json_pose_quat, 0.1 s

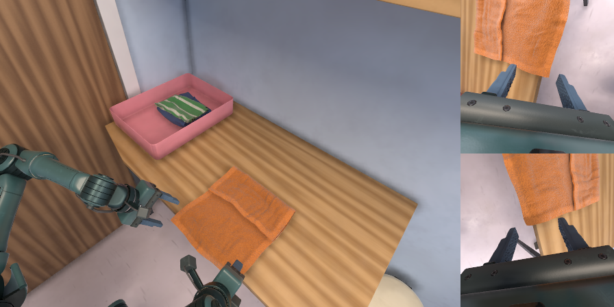R 471 -130 842, 54 23 -81, 83 -1 56, 70. L 472 121 843, 54 -25 -81, -83 0 -55, 70. Base. Camera 331 -259 1475, 50 47 -72, 70 -71 2
{"right": {"position": [0.471, -0.130, 0.842], "rotation": [0.124, 0.650, 0.694, 0.284], "gripper": 0.070}, "left": {"position": [0.472, 0.121, 0.843], "rotation": [0.119, -0.646, 0.697, -0.287], "gripper": 0.070}, "base": [0.000, 0.000, 0.000]}

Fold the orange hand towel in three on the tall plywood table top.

{"right": {"position": [0.471, -0.128, 0.823], "rotation": [0.173, 0.624, 0.686, 0.330]}, "left": {"position": [0.469, 0.125, 0.824], "rotation": [0.174, -0.626, 0.685, -0.330]}}
